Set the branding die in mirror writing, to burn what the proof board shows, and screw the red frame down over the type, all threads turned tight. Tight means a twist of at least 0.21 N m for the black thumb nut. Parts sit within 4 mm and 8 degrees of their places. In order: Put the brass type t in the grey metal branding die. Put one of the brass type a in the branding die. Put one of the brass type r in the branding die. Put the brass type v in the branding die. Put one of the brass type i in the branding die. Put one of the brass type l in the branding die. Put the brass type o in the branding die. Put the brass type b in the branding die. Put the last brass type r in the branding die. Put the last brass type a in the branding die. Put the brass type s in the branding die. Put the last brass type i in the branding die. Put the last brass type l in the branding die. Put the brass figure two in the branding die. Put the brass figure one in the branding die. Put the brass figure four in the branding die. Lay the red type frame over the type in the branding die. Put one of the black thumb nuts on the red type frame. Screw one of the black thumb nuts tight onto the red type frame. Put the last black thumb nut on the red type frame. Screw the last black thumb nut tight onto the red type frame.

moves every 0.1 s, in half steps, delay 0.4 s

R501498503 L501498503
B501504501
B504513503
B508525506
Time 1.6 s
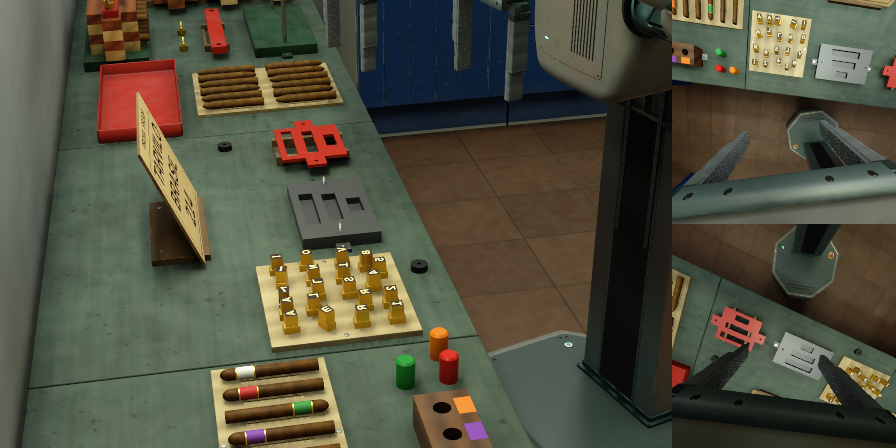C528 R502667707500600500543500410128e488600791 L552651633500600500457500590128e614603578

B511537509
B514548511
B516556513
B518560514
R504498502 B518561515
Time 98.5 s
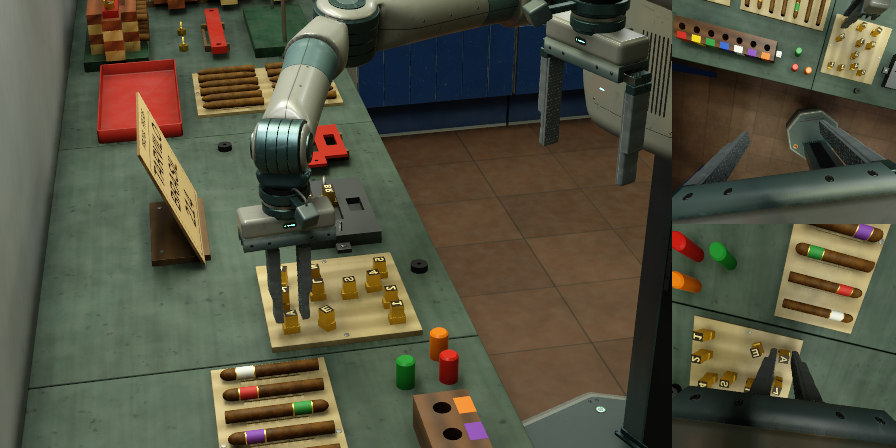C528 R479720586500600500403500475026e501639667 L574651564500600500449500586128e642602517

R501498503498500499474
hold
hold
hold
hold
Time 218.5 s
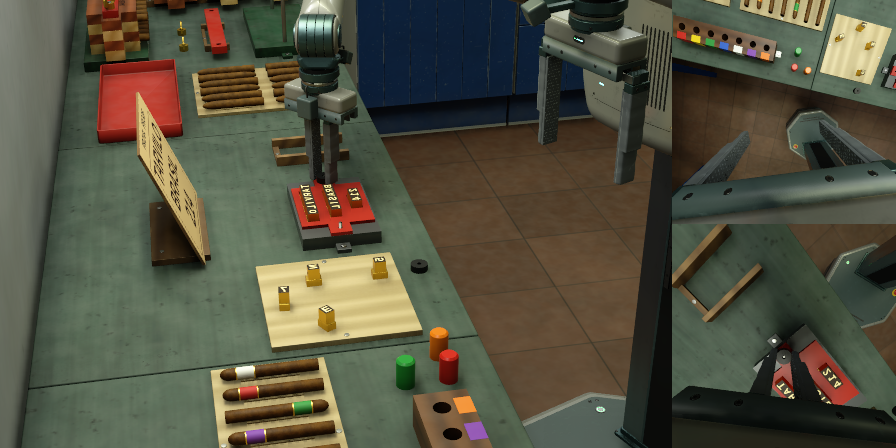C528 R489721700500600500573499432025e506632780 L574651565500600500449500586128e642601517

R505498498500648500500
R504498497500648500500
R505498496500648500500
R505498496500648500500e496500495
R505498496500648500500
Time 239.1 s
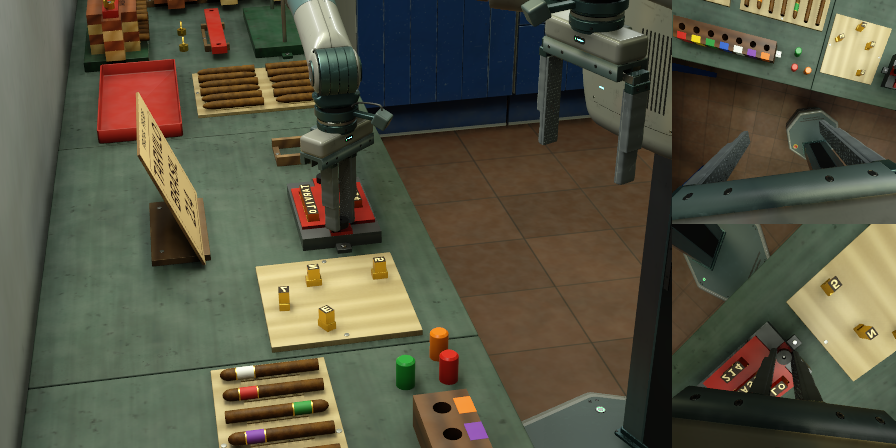C528 R496721656500600500428500431026e489632739 L574651565500600500449500586128e642602517

R503496499500652500500
R503496499500652500500
R503496499500652500500e499500497
R503496499500652500500
R503496499500652500500
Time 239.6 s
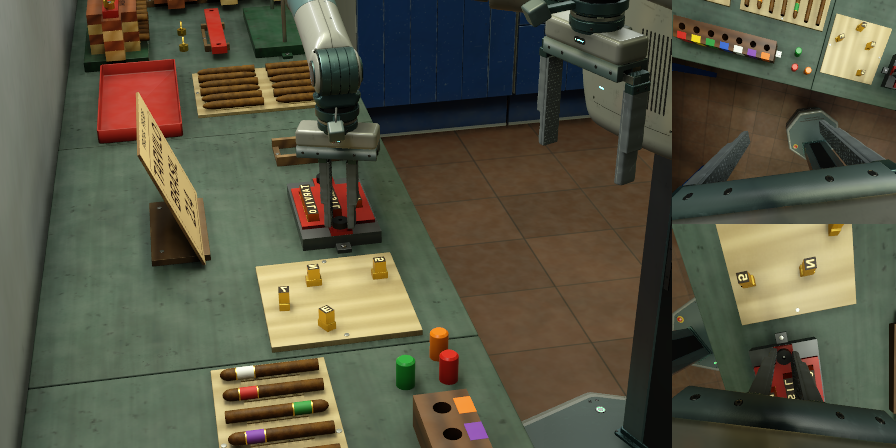C528 R496721656500600500404500527026e489633739 L574651565500600500449500586128e642602517

R503496499500652500500e499500497
R503496499499654502500
R503496499499654502500
R502496501499652502500
R502496501500652500500e499504497
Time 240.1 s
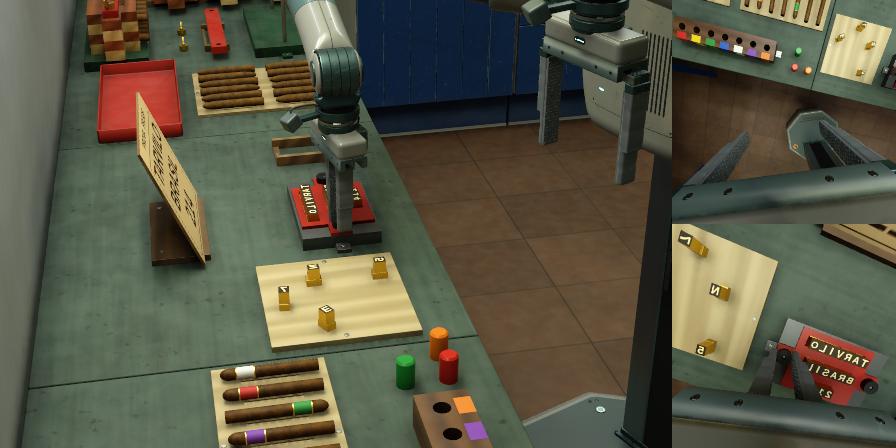C528 R496721656500600500473500596026e489633738 L574651565500600500449500586128e642603517

R502496501500644500500
R502496501500608500500
hold
hold
hold
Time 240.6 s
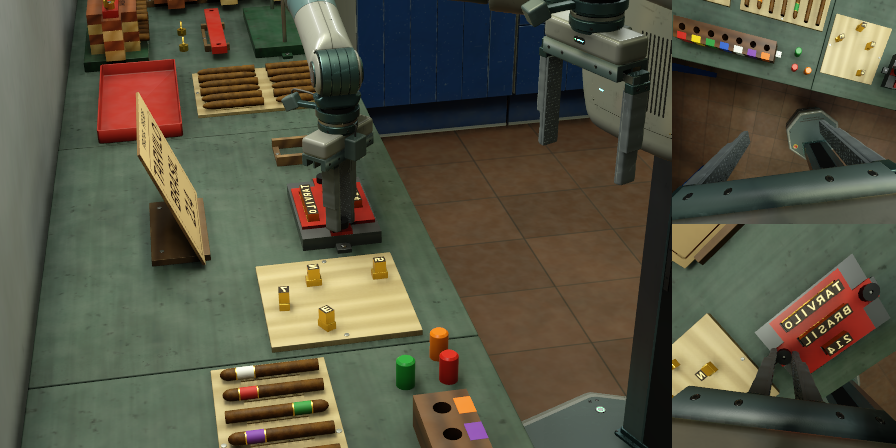C528 R496721656500600501568500573026e489634738 L574651565500600500449500586128e642603517

hold
hold
R502496501499500502510
R502496501499500502508
hold
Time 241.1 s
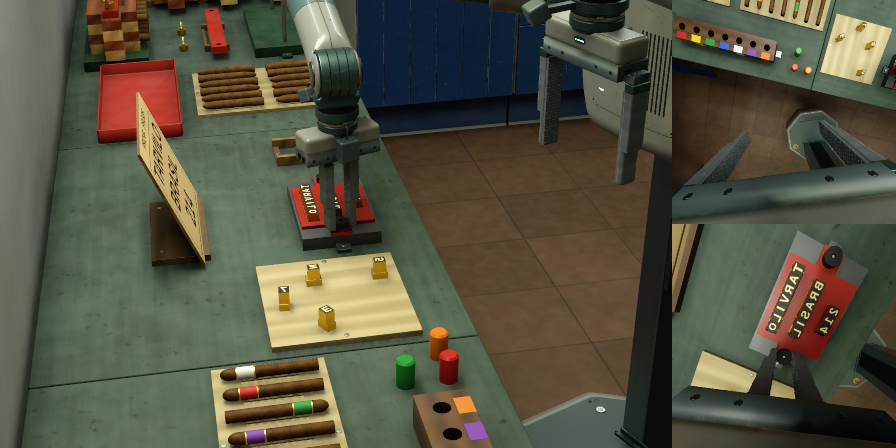C528 R496721656500600501590500544026e489634738 L574651565500600500449500586128e642603517

R502498501
R502498501500494500500
R502498501500456500500
R502498501500410500500e499496493
R502500501500374500500
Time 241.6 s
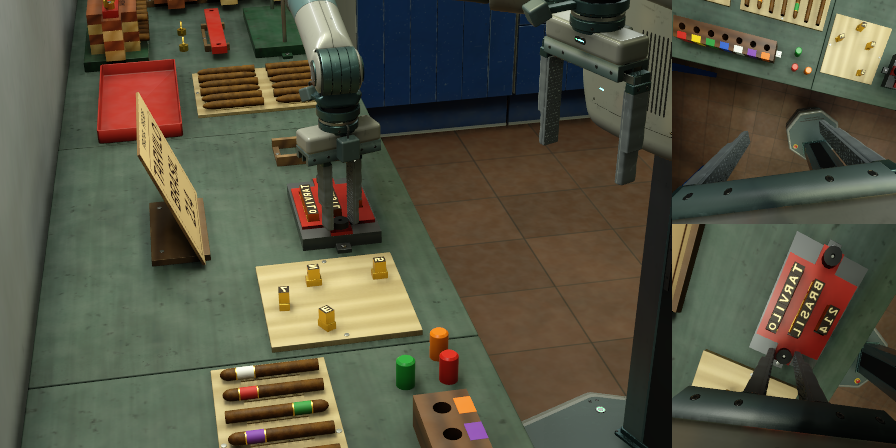C528 R496721656499600500590500543034e489634739 L574651565500600500449500586128e642603517

R502498501500358500500
R502500501500352500500e500498500
R502498501500348500500
R502498501500348500500
R502496501500348500500e499496497
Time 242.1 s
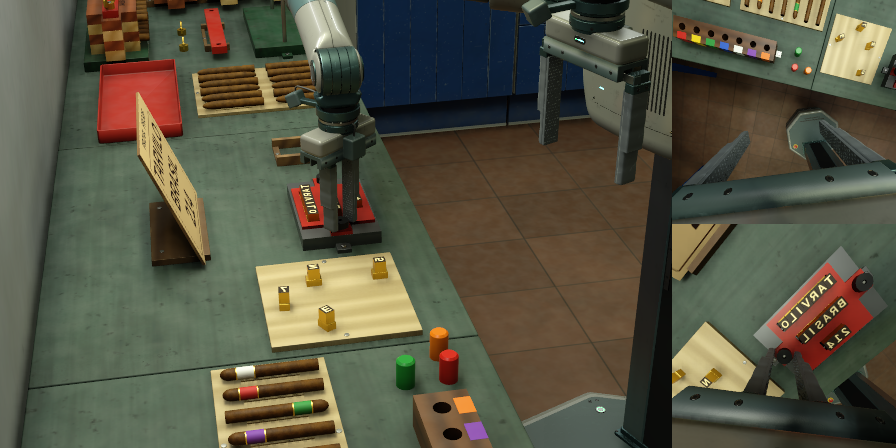C528 R496721656499600500561500579034e489633738 L574651565500600500449500586128e642602517

R502498501500348500500
R502498501500348500500
R502500501500348500500e499498497
R502498501500348500500
R502498501500348500500
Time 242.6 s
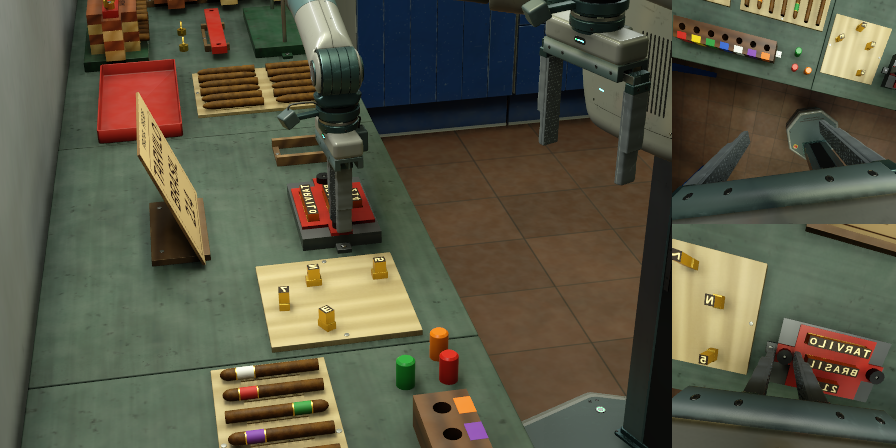C528 R496721656500600500465500594034e489633739 L574651565500600500449500586128e642603517

R502498501500348500500e500496496
R502498501500348500500
R502498501500346500500
R502498501500346500500e499500497
R502498501500348500500
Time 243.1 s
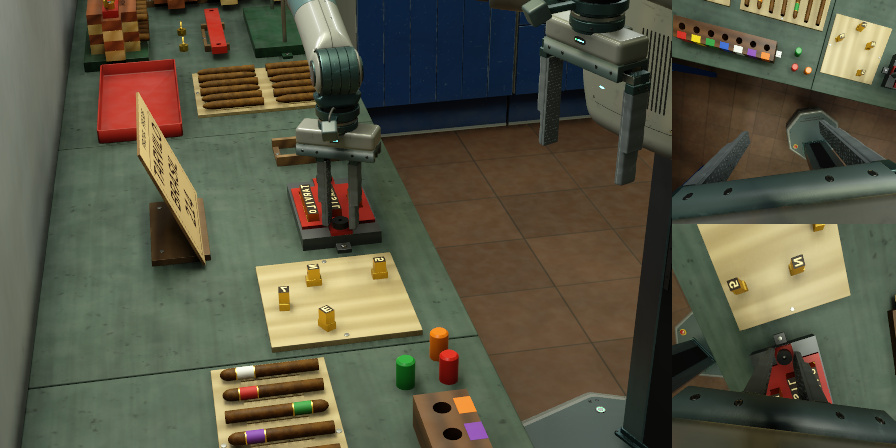C528 R496721656500600500402500519034e489633738 L574651565500600500449500586128e642602517

R501498503500348500500
R501498503500348500500e500496496
R502498501500348500500
R502498501500348500500
R502498501500348500500e499496493
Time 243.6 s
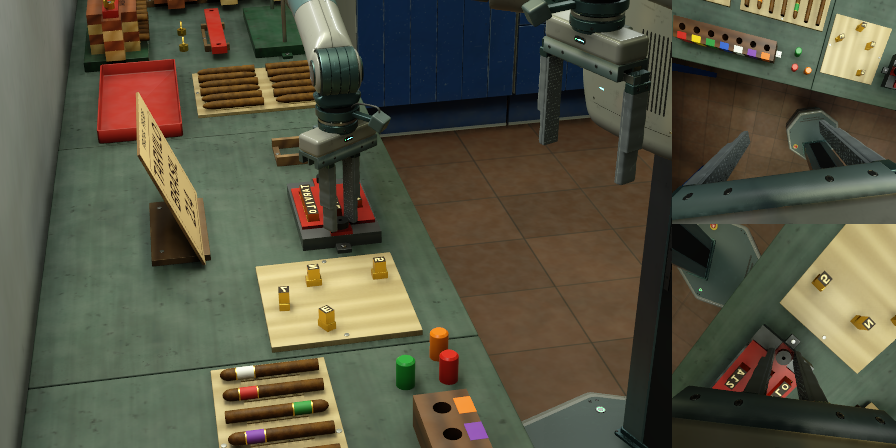C528 R496721656500600500434500425034e489632738 L574651565500600500449500586128e642602517

R502498501500348500500
R501498503500348500500
R502498501500348500500
R502498501500348500500e498498490
R502500501500354500500
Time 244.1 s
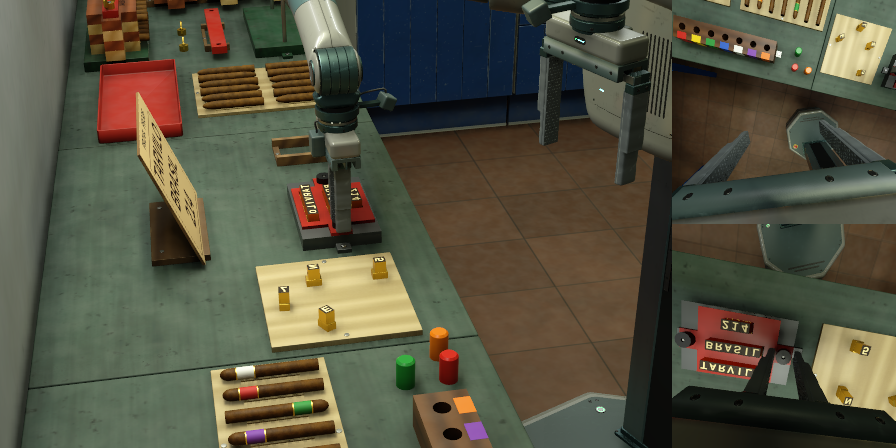C528 R496721656500600500529500404034e490632738 L574651565500600500449500586128e642603517

R502500501500392500500
hold
hold
R502498501499490502465
hold
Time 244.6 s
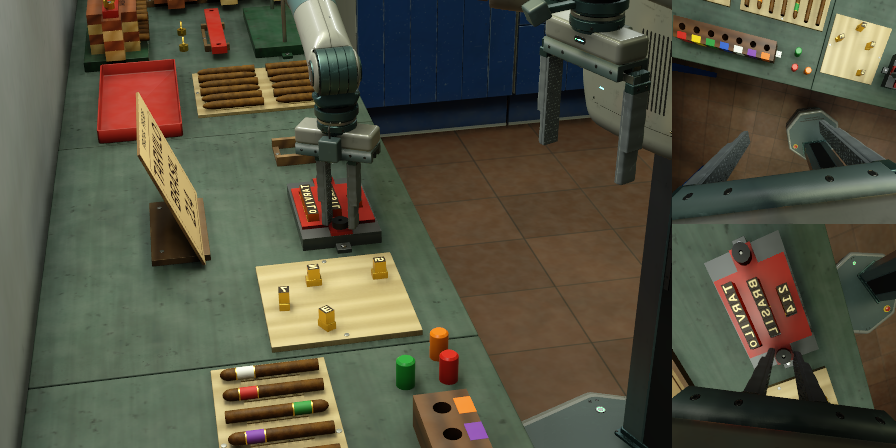C528 R496721656501600500597499474034e489631738 L574651565500600500449500586128e642602517

hold
hold
hold
hold
R504498502500546500500
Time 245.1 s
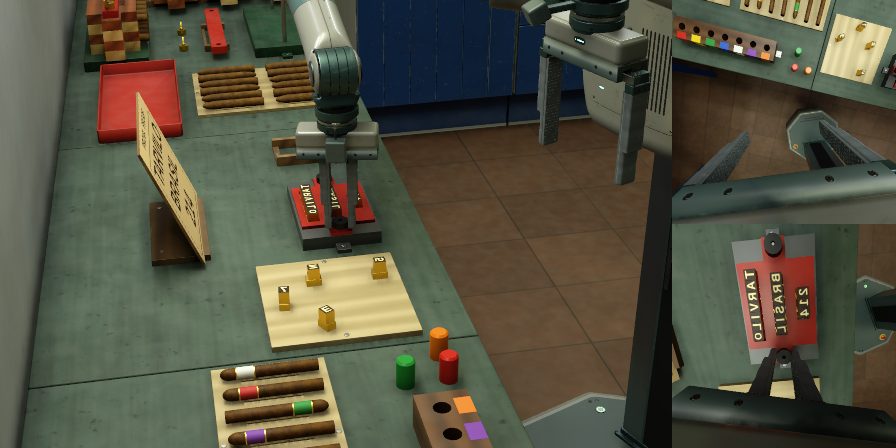C528 R496721656500600500600500493026e489631738 L574651565500600500449500586128e642602517

R504498502500592500500e500498496
R504498502502630501500
R504498502502646501500
R504498502500650500500
R504498502500652500500e499504497
R504498502500654500500
R504498500500654500500
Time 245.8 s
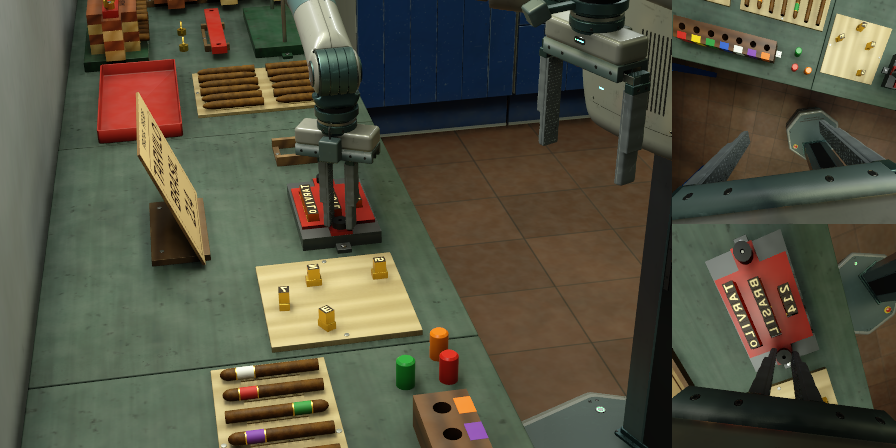C528 R496721656500600500591500458026e489631738 L574651565500600500449500586128e642602517

R504498500500654500500e499500497
R504498500500654500500
R504498500500654500500
R504498500500654500500e499500497
R504498500498654499500
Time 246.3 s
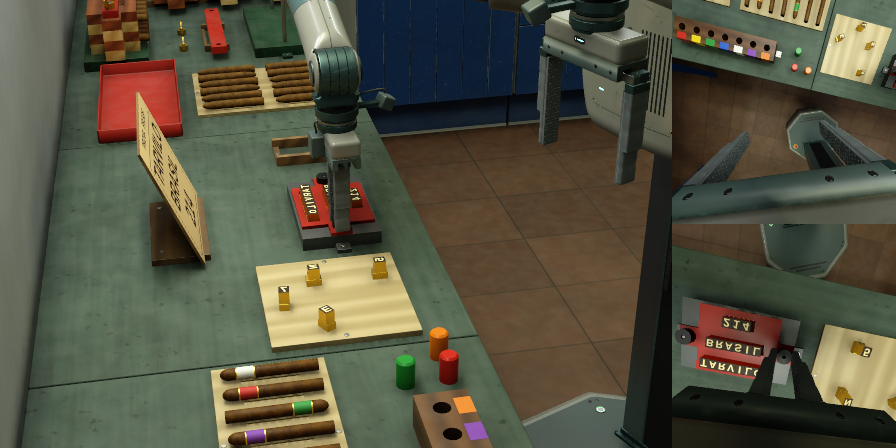C528 R496721656500600500512500401026e489632738 L574651565500600500449500586128e642602517

R504498497498654499500
R504498497498652499500
R504498497498652499500e499502497
R504498497498654499500
R503498499498654499500
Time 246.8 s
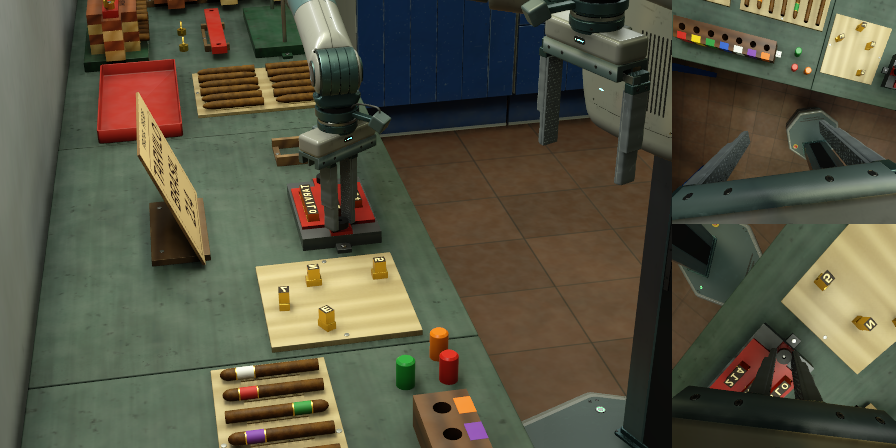C528 R496721656500600500421500439026e490632738 L574651565500600500449500586128e642603517

R501498498498654499500
R501498498500654500500e498502495
R501498498499652502500
R501498498499652502500
R501498498499652502500e499502497
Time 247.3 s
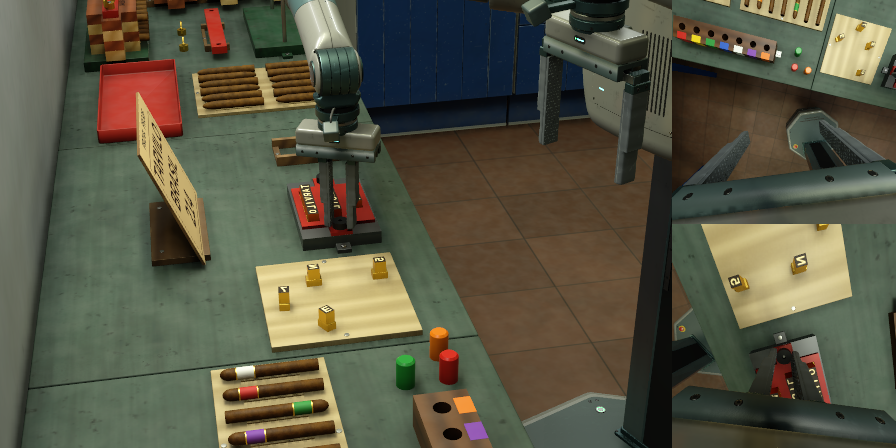C528 R496721656500600500407500536026e489633739 L574651565500600500449500586128e642602517

R501498498499654502500
R500498500499654502500
R500498500500652500500e499504497
R500498500500652500500
R502498501500644500500
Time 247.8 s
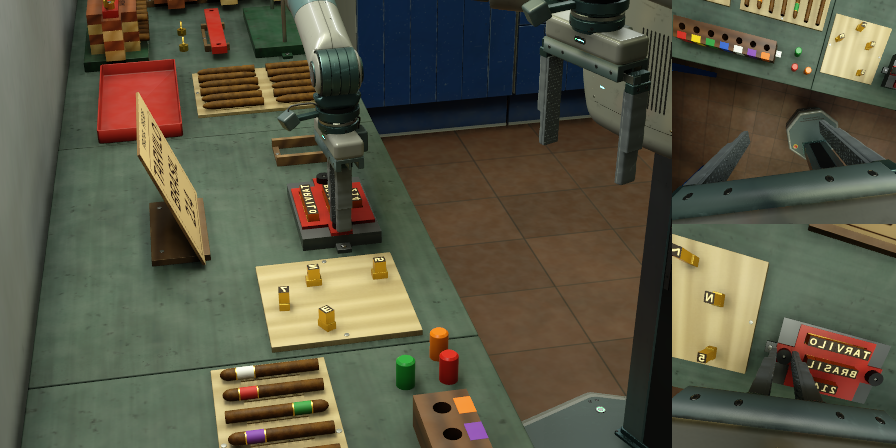C528 R496721656500600500483500598026e489633738 L574651565500600500449500586128e642602517

R502498501500608500500
hold
hold
hold
hold
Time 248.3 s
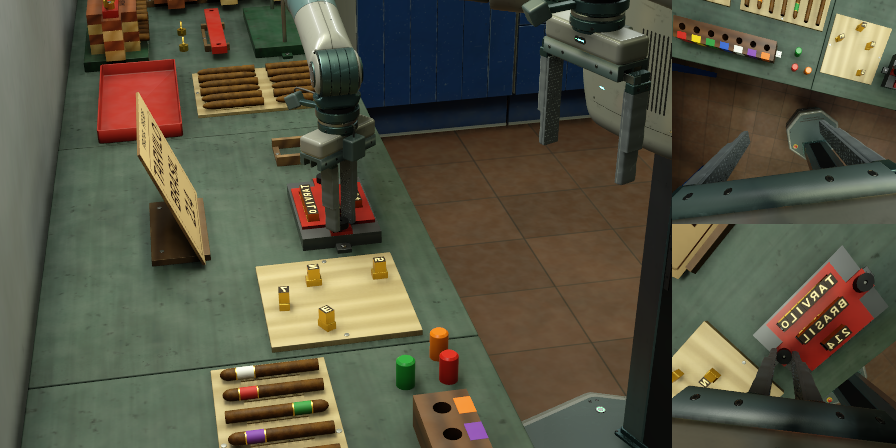C528 R496721656500600500575500566026e489634738 L574651565500600500449500586128e642602517

hold
R502498501500500500510
R502498501500500500508
hold
hold
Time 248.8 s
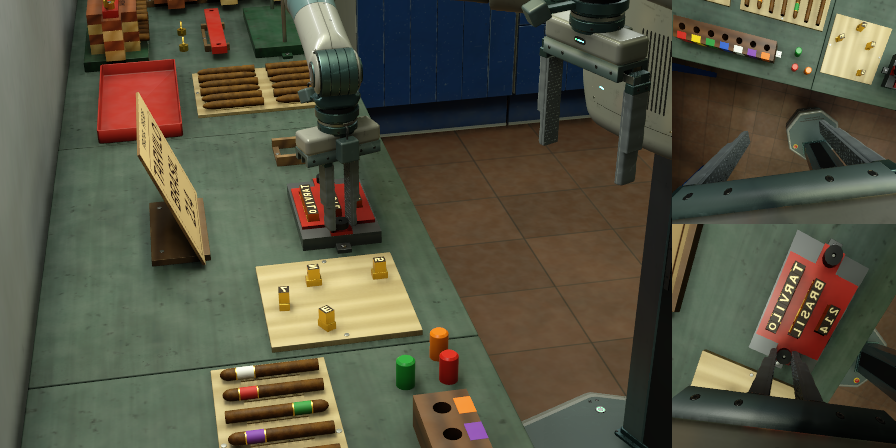C528 R496721656500600500590500544026e489635739 L574651565500600500449500586128e642602517

R502498501500494500500e499492493
R502498501500456500500
R502496501499410502500
R502498501500374500500
R501498503500358500500e500498500
R501500503500352500500
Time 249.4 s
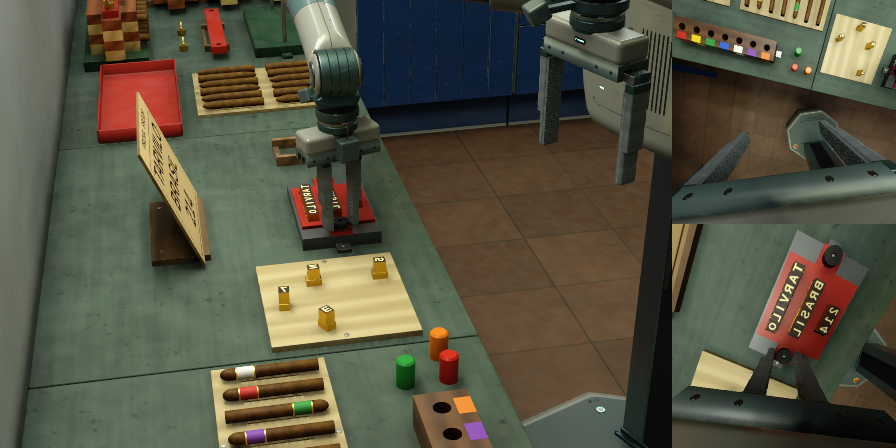C528 R496721656500600500590500544034e489634739 L574651565500600500449500586128e642602517

R502498501500348500500
R502498501500348500500e499496497
R502498501500348500500
R502498501500348500500
R502498501500348500500e499496497
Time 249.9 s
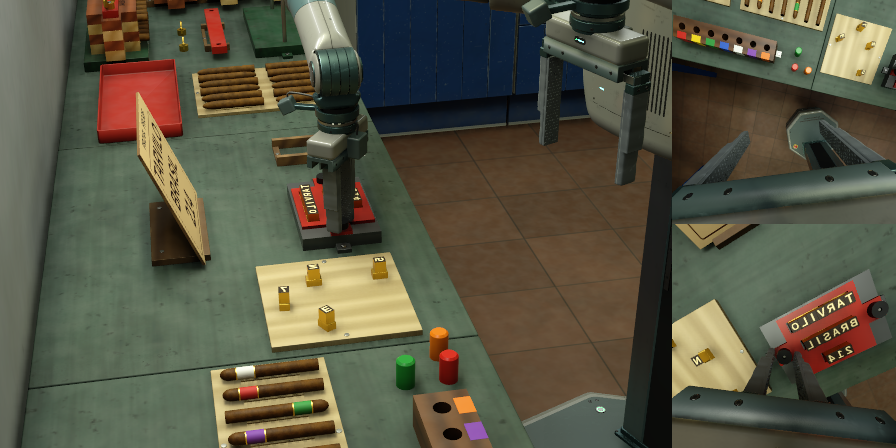C528 R496721656500600500536500593034e489634738 L574651565500600500449500586128e642603517

R502498501498348499500
R502498501498348499500
R502498501498348499500e500498496
R502498501500348500500
R502498501500348500500
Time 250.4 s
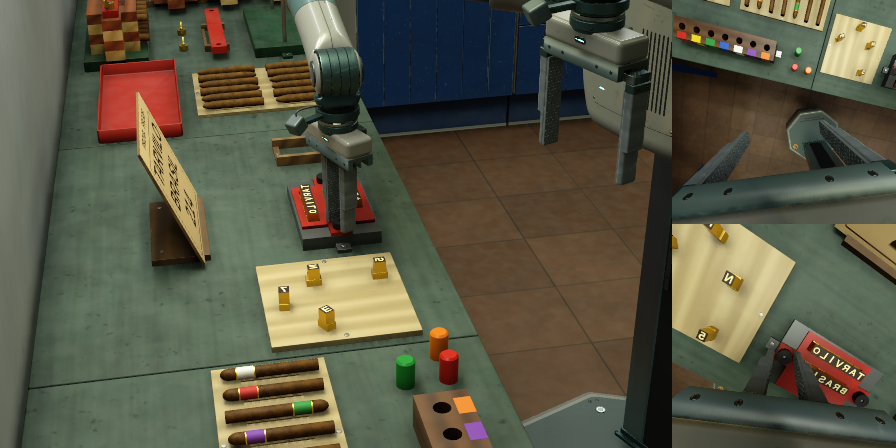C528 R496721656500600500438500579034e489633738 L574651565500600500449500586128e642602517

R502498501500346500500e499498493
R502498501500346500500
R502498501500348500500
R502498501500348500500e499498497
R502498501500348500500
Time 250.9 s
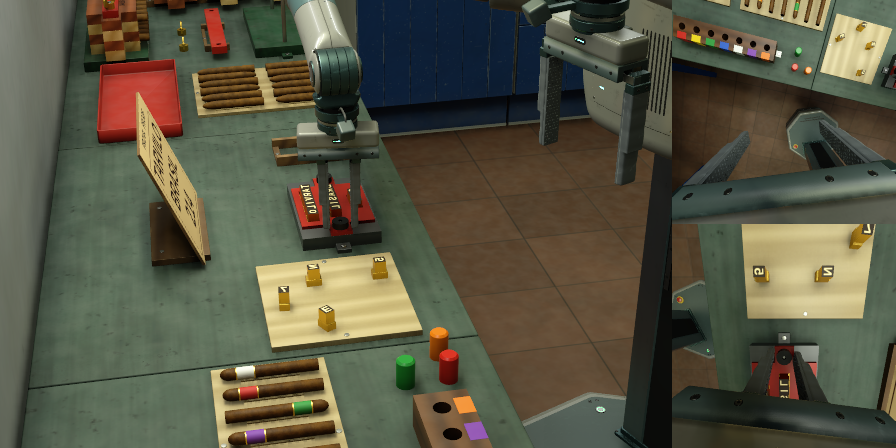C528 R496721656500600500401500488034e489632738 L574651565500600500449500586128e642602517

R502498501500348500500
R502498501500348500500e499496493
R501500503500348500500
R501498503500348500500
R501500503500348500500e499498493
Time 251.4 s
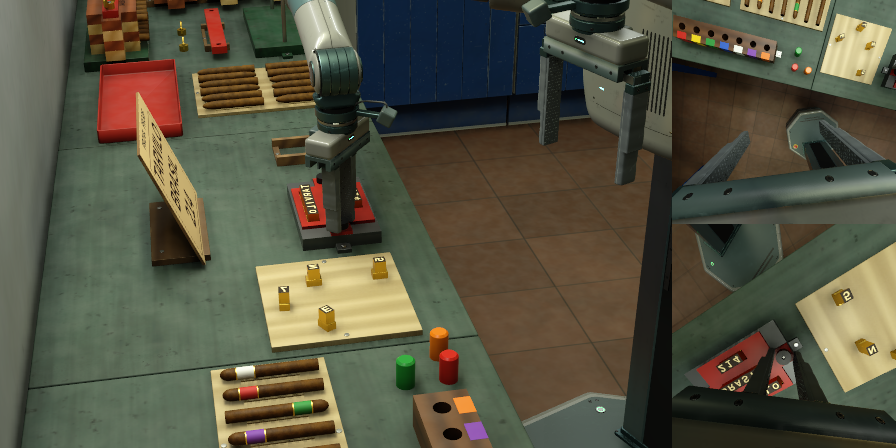C528 R496721656500600500459500409034e489632738 L574651565500600500449500586128e642602517

R502498501500348500500
R502498501500348500500
R502498501500354500500
R502498501500392500500
hold
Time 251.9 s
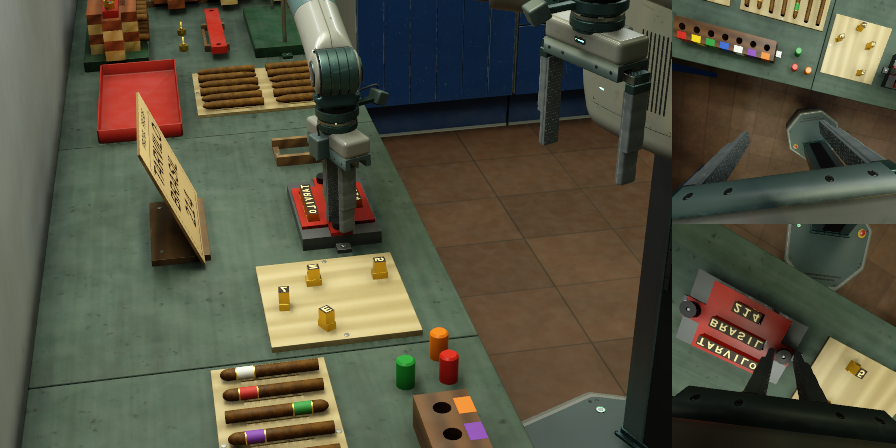C528 R496721656500600500557500418034e489632738 L574651565500600500449500586128e642602517

hold
R502498501500492500465
hold
hold
hold
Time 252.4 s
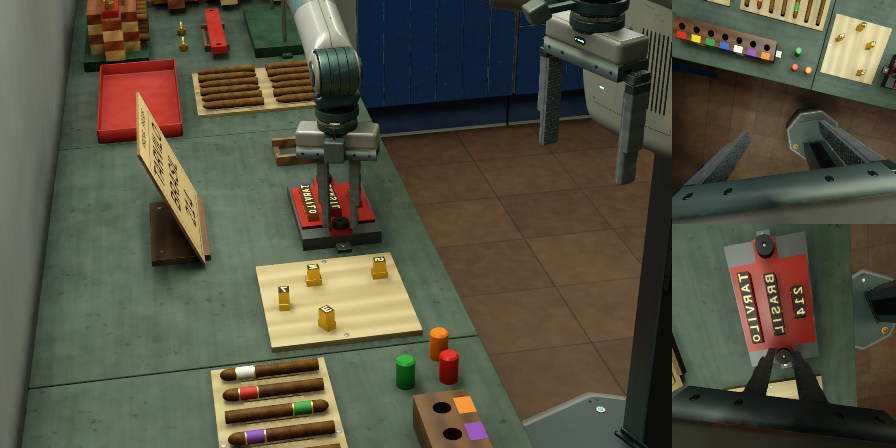C528 R496721656500600500599500488034e489632738 L574651565500600500449500586128e642602517

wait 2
R504498502500544500500e500494496
R504498502500590500500
R504498502500628500500
R504498502500644500500e500502500
R504498502500650500500
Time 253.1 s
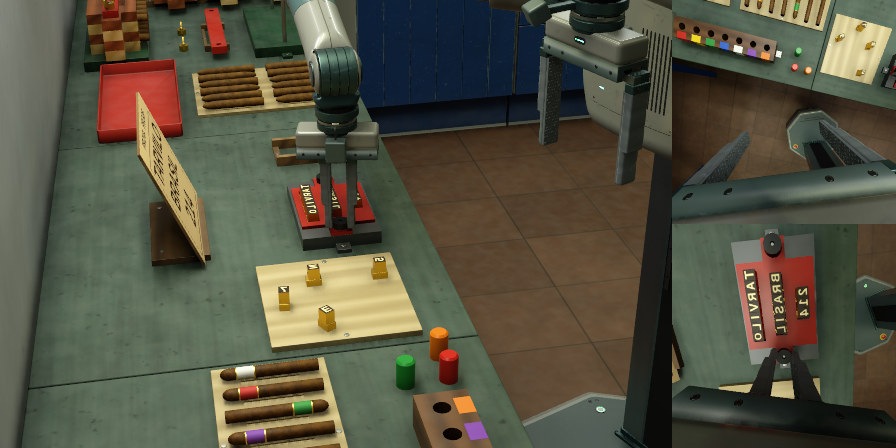C528 R496721656500600500600500491025e489632738 L574651565500600500449500586128e642602517

R504498502500652500500
R504498500500652500500e499502497
R504498500500652500500
R504498500500654500500
R504498500500654500500e499500497
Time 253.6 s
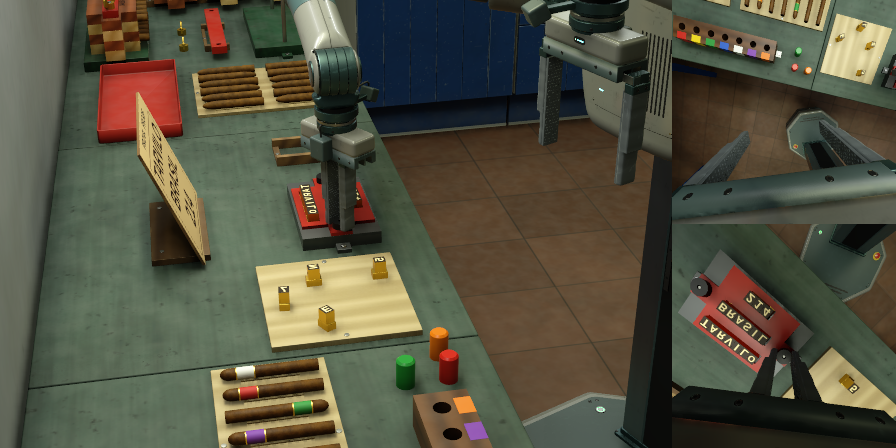C528 R496721656500600500559500419025e489631738 L574651565500600500449500586128e642603517

R504498500500654500500
R504498500500652500500
R503498499500652500500
R503498499500652500500e498504495
R503498499500652500500
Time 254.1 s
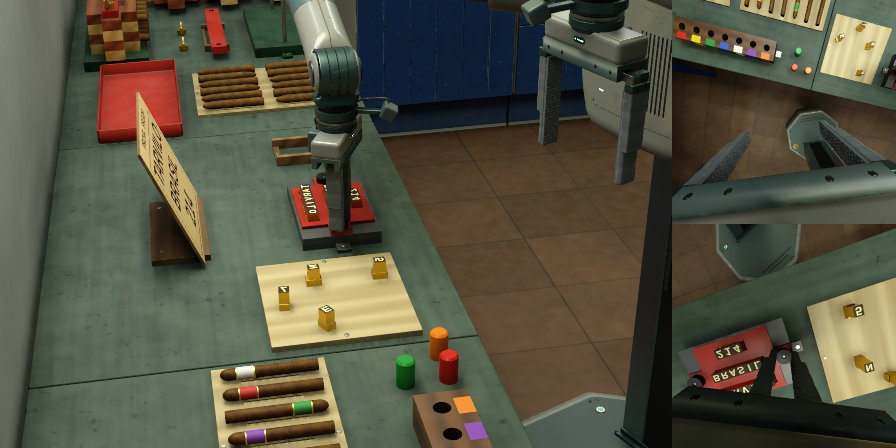C528 R496721656500600500461500408025e489632738 L574651565500600500449500586128e642603517

R503498499500654500500
R503498499500654500500e499502497
R503498499499654502500
R503498499499652502500
R501498498499652502500e499502493
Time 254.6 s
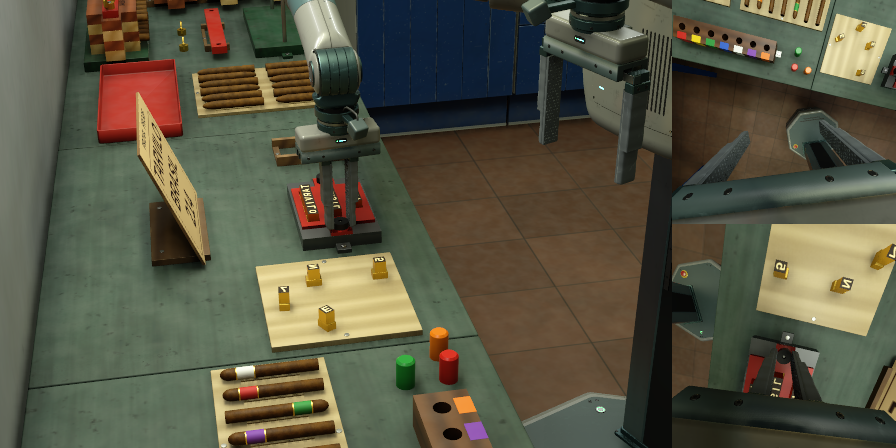C528 R496721656500600500401500485025e489632739 L574651565500600500449500586128e642602517

R501498498500652500500
R501498498500652500500
R501498498500652500500e499502497
R501498498500652500500
R500498500500654500500
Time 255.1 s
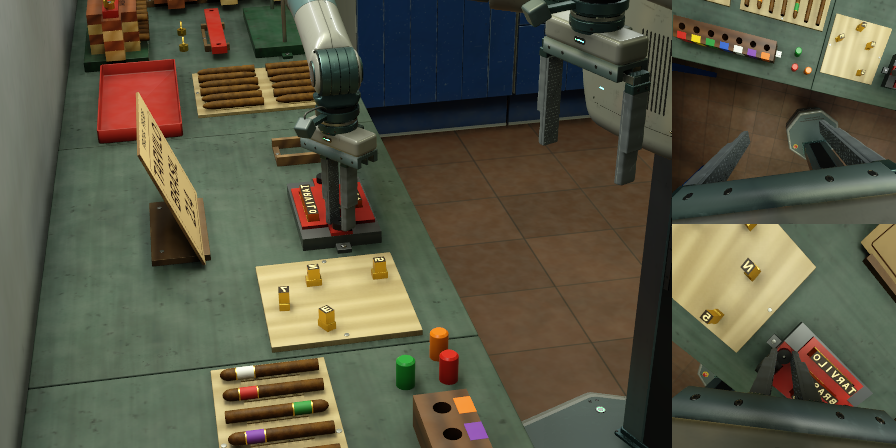C528 R496721656500600500437500577025e489633739 L574651565500600500449500586128e642602517

R500498500500654500500e499504497
R502498501500654500500
R502498501500644500500
R502498501500606500500
R502498501500562500500
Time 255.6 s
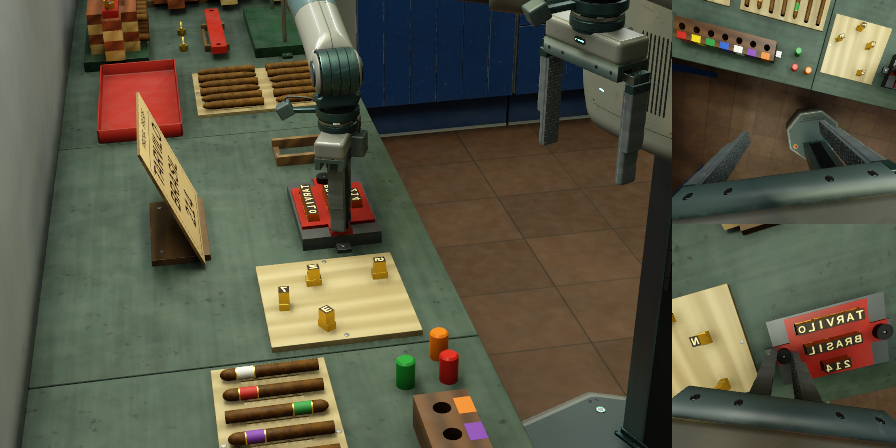C528 R496721656500600500534500594025e489634739 L574651565500600500449500586128e642603517

hold
hold
hold
hold
R502498501500500500510
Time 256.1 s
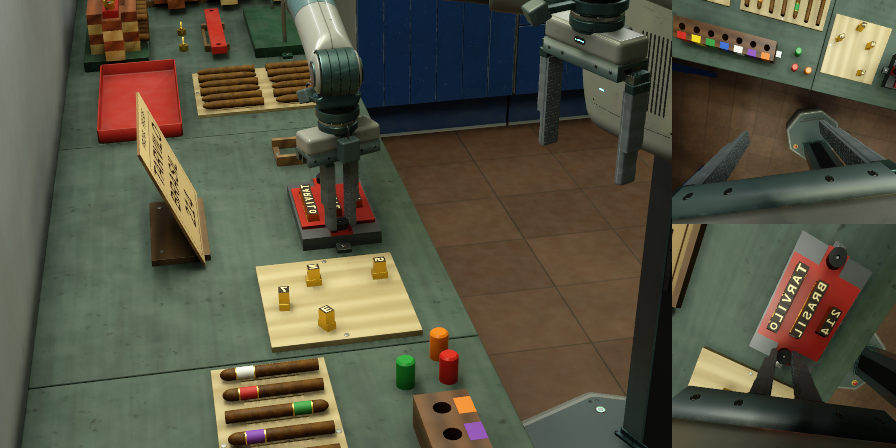C528 R496721656500600500589500545025e489635739 L574651565500600500449500586128e642603517

hold
hold
hold
R502498501500494500500
R502498501500458500500e499494493
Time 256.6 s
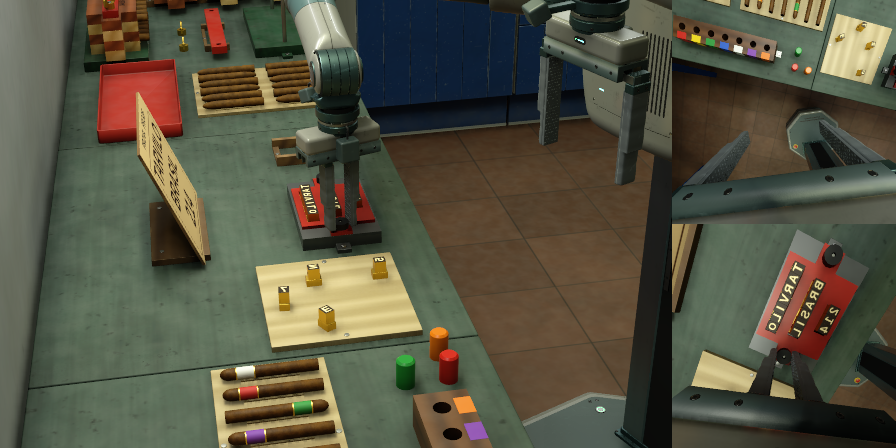C528 R496721656500600500590500543035e489635739 L574651565500600500449500586128e642603517

R502498501500416500500
R502498501500380500500
R502500501500364500500e499496497
R501500503500358500500
R501500503500356500500
R502498501500356500500e499496497
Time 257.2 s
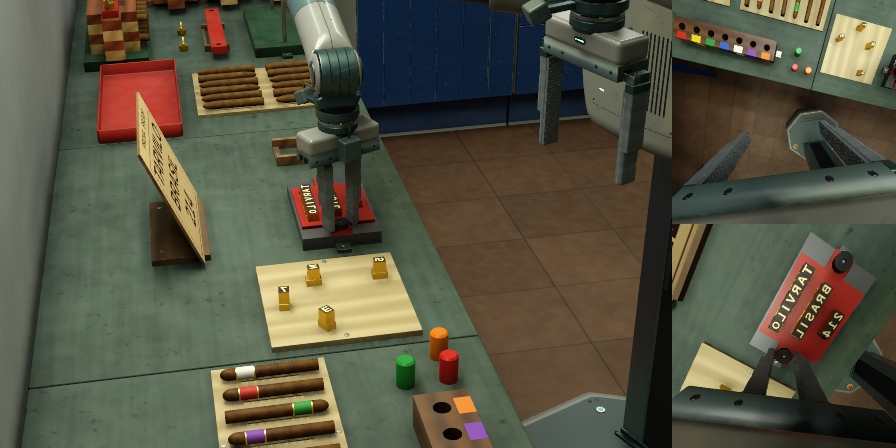C528 R496721656500600500581500558035e489634739 L574651565500600500449500586128e642603517

R502498501499356502500
R502498501499356502500
R502498501500356500500e499498497
R502498501500356500500
R502498501500356500500
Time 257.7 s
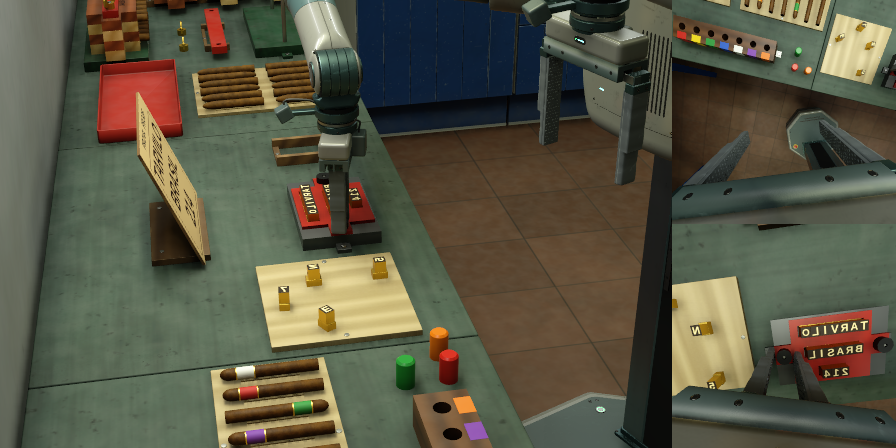C528 R496721656500600500501500600035e489634739 L574651565500600500449500586128e642602517

R502498501500356500500e499496497
R502498501500356500500
R502498501500356500500
R502498501500356500500
R502498501500356500500e500496496
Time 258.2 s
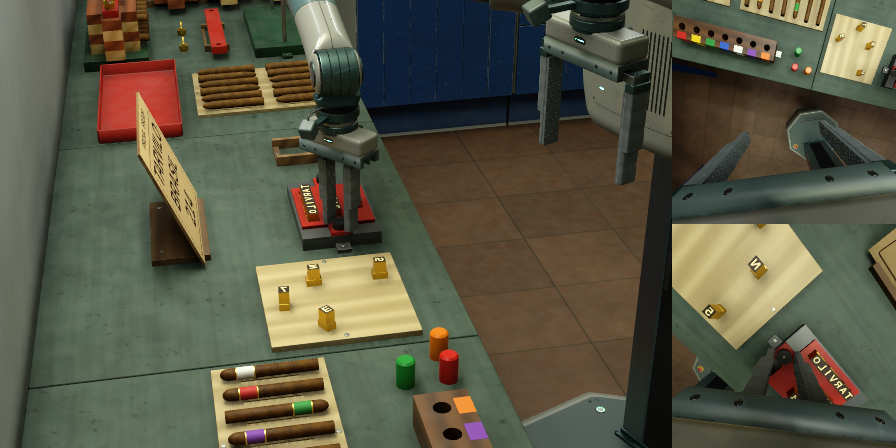C528 R496721656500600500418500557035e489633739 L574651565500600500449500586128e642602517

R502498501500356500500
R502498501500356500500
R502498501500356500500e499498493
R502498501500356500500
R502498501500356500500
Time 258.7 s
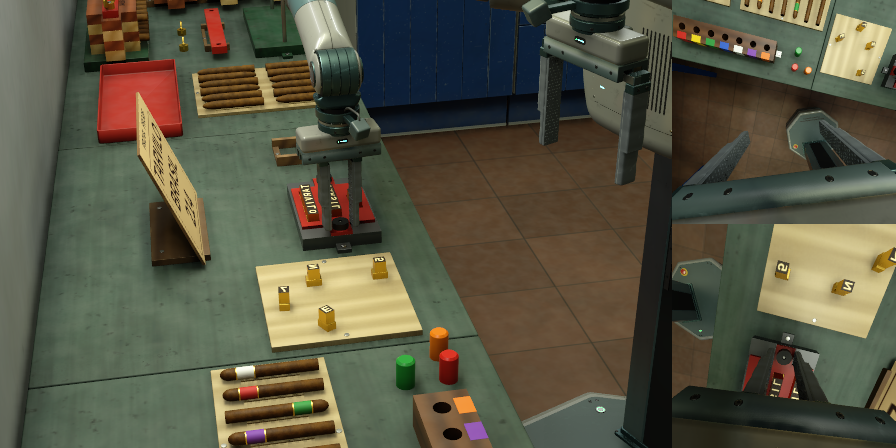C528 R496721656500600500407500464035e489633738 L574651565500600500449500586128e642602517

R502500501500356500500e499498497
R501498503500354500500
R501498503500354500500
R502498501500356500500
R502498501500356500500e499496493
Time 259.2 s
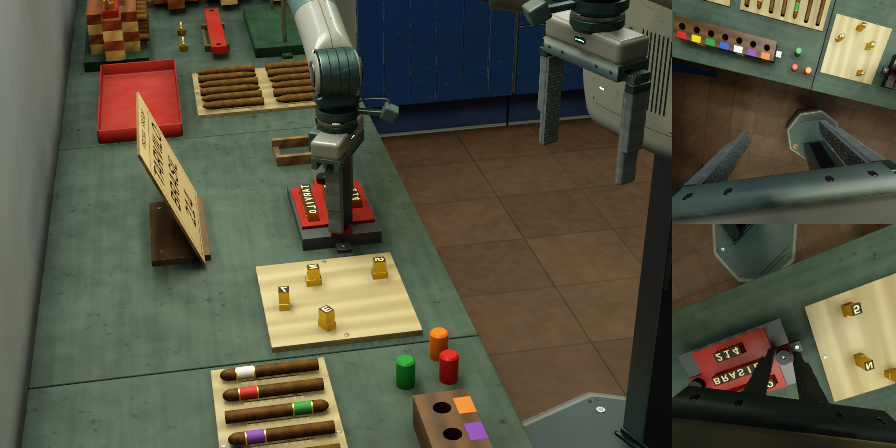C528 R496721656500600500477500403035e489632738 L574651565500600500449500586128e642602517

R502498501502364501500
R502498501502398501500
hold
R502498501500474500500
R501498503500492500465
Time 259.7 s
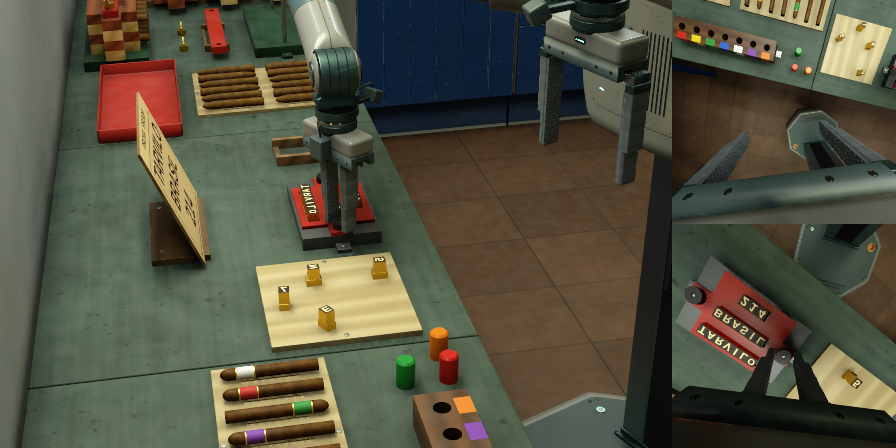C528 R496721656501600500568500426035e489632738 L574651565500600500449500586128e642602517

hold
hold
hold
hold
hold
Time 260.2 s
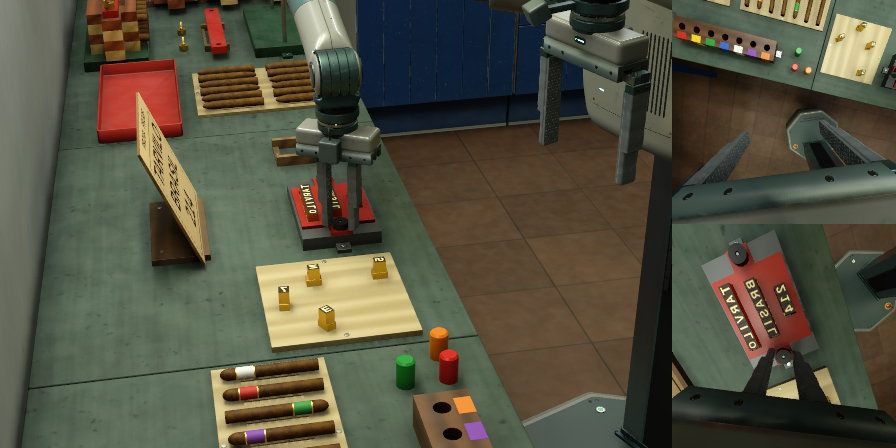C528 R496721656500600501593500463030e489631738 L574651565500600500449500586128e642603517

R502498501500544500500
R504498502500588500500
R504498502500624500500e499504497
R504498502500638500500
R504498500500644500500
R504498500500646500500e499502497
R504498500500646500500
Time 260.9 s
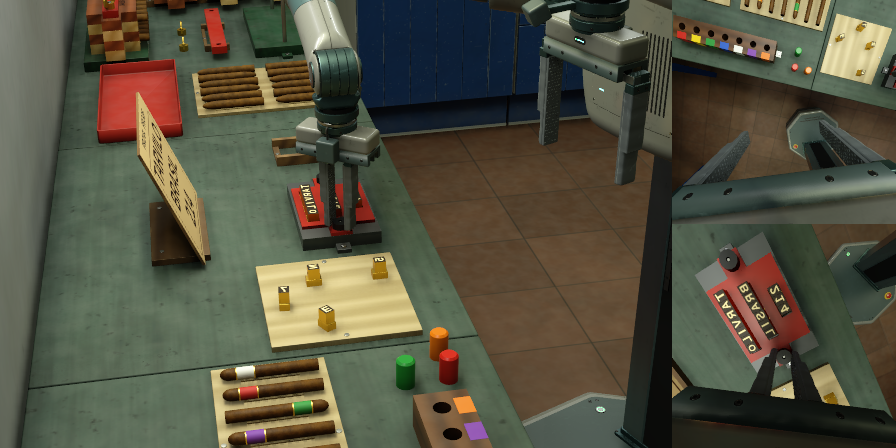C528 R496721656500600501585500447025e489632738 L574651565500600500449500586128e642603517

R504500500500646500500
R504498500500646500500e500498500
R503498499500648500500
R503498499500648500500
R503498499499648502500
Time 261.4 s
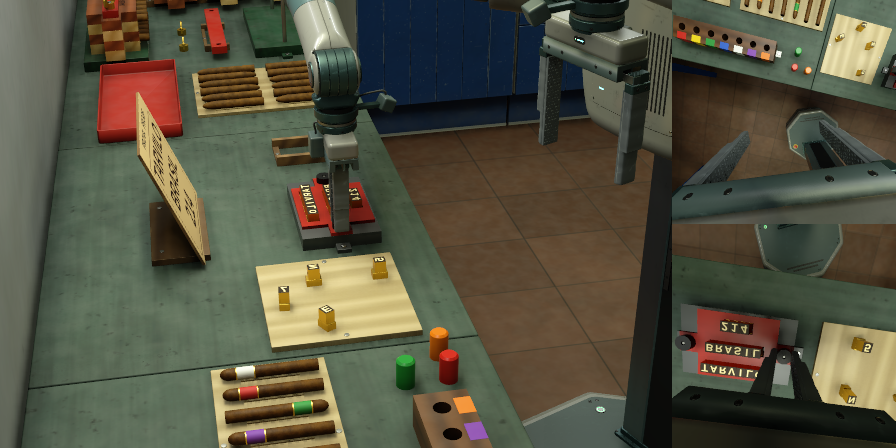C528 R496721656500600500506500400025e489632738 L574651565500600500449500586128e642602517

R503498499499646502500e499504497
R503498499499646502500
R503498499499646502500
R503498499499648502500e499502497
R503498499499648502500
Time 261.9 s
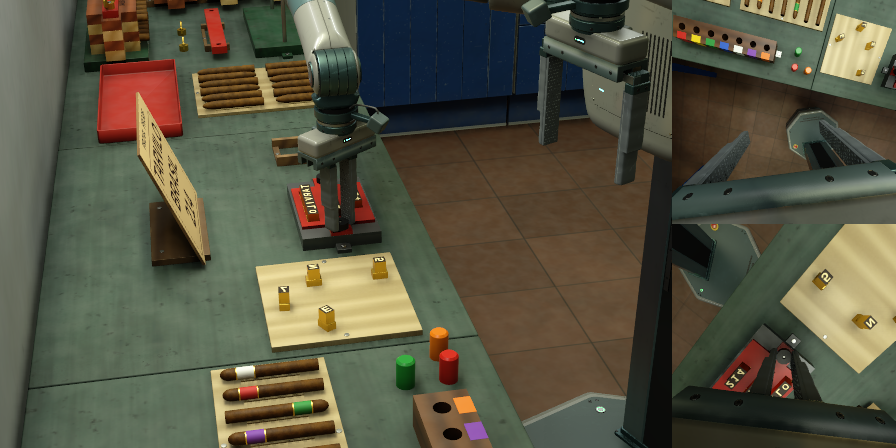C528 R496721656501600500420501440025e489632738 L574651565500600500449500586128e642603517

R503500499500648500500
R503498499500646500500e499502497
R503498499500646500500
R503498499500646500500
R503498499500648500500e499500493
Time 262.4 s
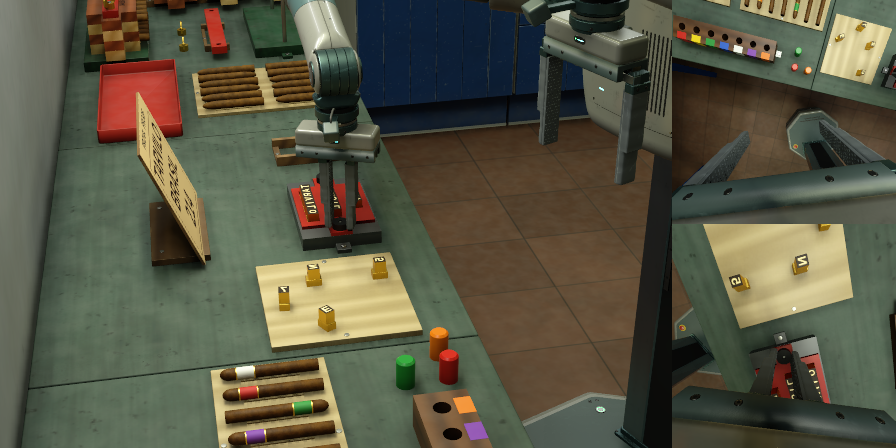C528 R496721656500600500406500534025e489633739 L574651565500600500449500586128e642602517

R503498499500648500500
R502498501500640500500
R502498501500604500500
hold
hold
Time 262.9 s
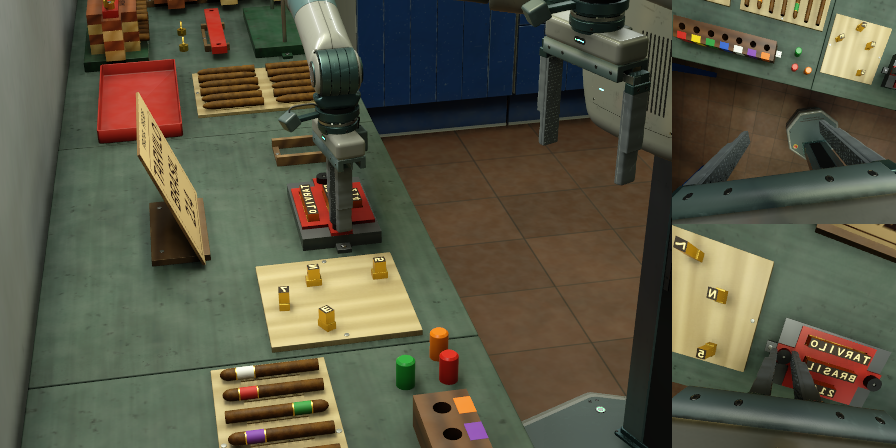C528 R496721656500600500477500597025e489634739 L574651565500600500449500586128e642603517

hold
hold
hold
R502498501500504500510
hold
